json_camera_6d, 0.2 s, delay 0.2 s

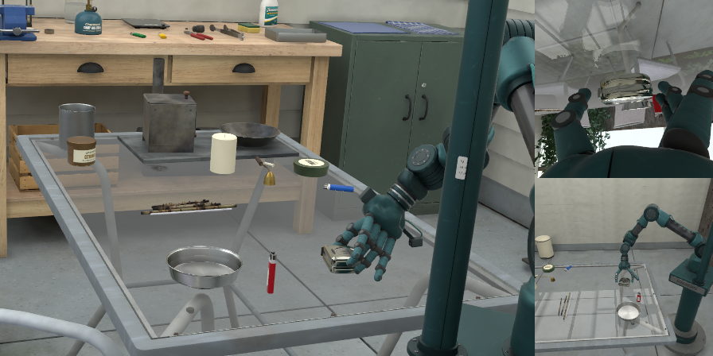R 167 158 1849, -69 73 0, 23 22 -95, 104, tips 0 -62 145, 35 101 130, 12 60 147, -12 60 147, -35 102 129. Camera 703, 8 -95 -29
{"arm": {"position": [0.167, 0.158, 1.849], "rotation": [0.688, 0.653, 0.318, 0.234, 0.216, -0.948], "gripper": 0.104, "thumb": [0.000, -0.062, 0.145], "index": [0.035, 0.101, 0.130], "middle": [0.012, 0.060, 0.147], "ring": [-0.012, 0.060, 0.147], "little": [-0.035, 0.102, 0.129]}}

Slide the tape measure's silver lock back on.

{"arm": {"position": [0.155, 0.157, 1.846], "rotation": [0.687, 0.717, 0.116, -0.051, 0.206, -0.977], "gripper": 0.105, "thumb": [0.000, -0.063, 0.145], "index": [0.035, 0.103, 0.129], "middle": [0.012, 0.060, 0.147], "ring": [-0.012, 0.061, 0.147], "little": [-0.035, 0.102, 0.130]}}
